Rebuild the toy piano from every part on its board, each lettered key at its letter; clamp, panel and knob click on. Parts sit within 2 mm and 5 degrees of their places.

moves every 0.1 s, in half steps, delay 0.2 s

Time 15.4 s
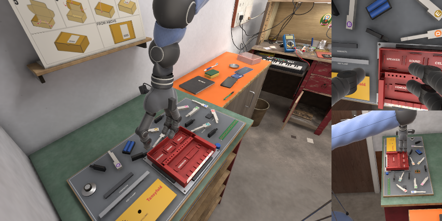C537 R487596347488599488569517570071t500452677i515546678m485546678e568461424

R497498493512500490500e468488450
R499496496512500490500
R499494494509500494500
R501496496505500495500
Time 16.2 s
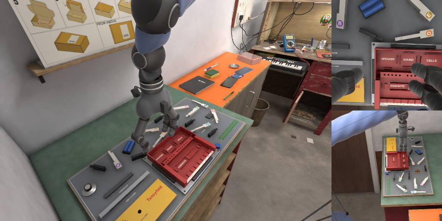C537 R487596346500600499570501571075t500450677i515548678m485548678e559456410

hold
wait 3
R493498493t500508500i500492500m500492500
R480498486t500512500i500488500m500488500
R458498476t500512500i500488500m500488500
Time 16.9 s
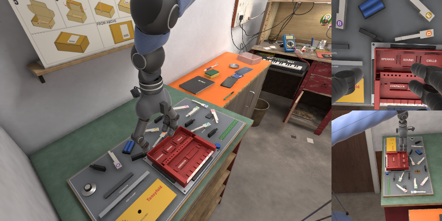C537 R486596346500600500570500571074t500451677i515548678m485547678e559456409

R437498468t500512500i500488500m500488500
R416498457t500504500i500497500m500497500
R399498450t500506499i500495499m500495499
R390500444502498502500t500503500i500496500m500496500
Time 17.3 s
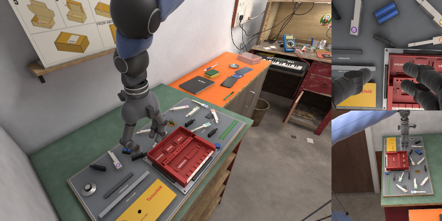C537 R476596341500600500570500571045t500466677i515533678m485533678e554458403

R389508442t500505500i500495500m500495500e443540384
R389524442i500496500m500496500e445556378
R394544447t500507498i500495498m500494498e446578379
R407560453t500501500i500498500m500499500e452606394
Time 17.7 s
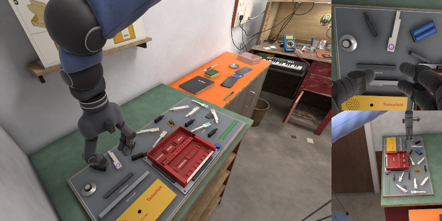C537 R452598330501600500569499572036t500470676i515529678m485528678e542464382

R425564462t500505499i500496499m500496499e463616412
R454550475t500498501i500501501m500501501e477594437
R476528486e488564465
R491512492e494534477
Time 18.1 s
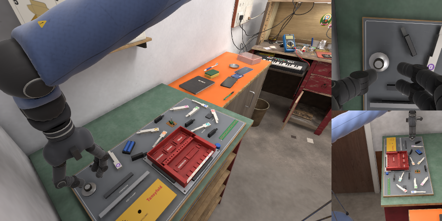C537 R434610321501600500569499572027t500475676i515525677m485525677e533483359

R496506497e497520485
hold
R500500498
hold
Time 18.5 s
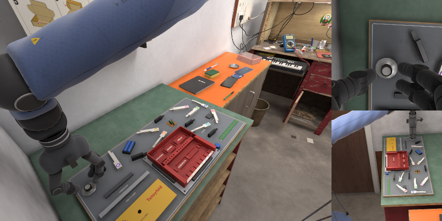C537 R431613320500600500569500572031t500472676i515526678m485526678e531490355

hold
hold
hold
hold
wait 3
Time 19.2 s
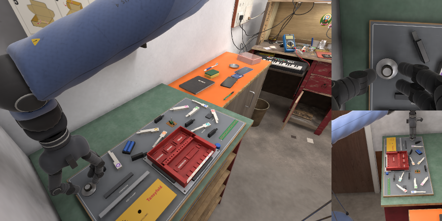C537 R431614320500600500569500572031t500472676i515526678m485526678e531490355

R502502498
R502506498
R502512498
R503516496
R503516496
R502514498
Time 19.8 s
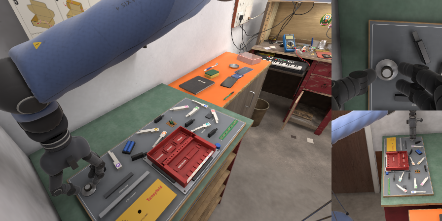C537 R431615320500600500569500572031t500472676i515526678m485526678e531492355

R502508498
R503504496
R503500496
hold
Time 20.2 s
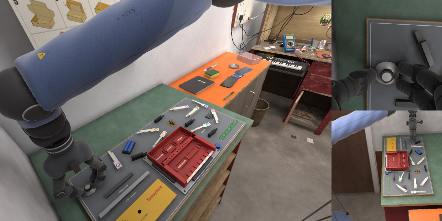C537 R431619320500600500569500572031t500472676i515526678m485526678e531494354

hold
Rt500504500i500496500m500496500
Rt500505500i500495500m500495500
Ri500495500m500495500
Rt500505500i500495500m500495500
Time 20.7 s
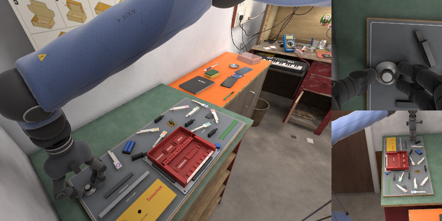C537 R431619320500600500569500572030t500473676i515526678m485525678e531494354

Rt500505500i500495500m500495500
Rt500500501i500499500m500499500
R502498498t500502499i500498499m500497499
Rt500506497i500496498m500495498
R502496498t500508497i500494498m500493498
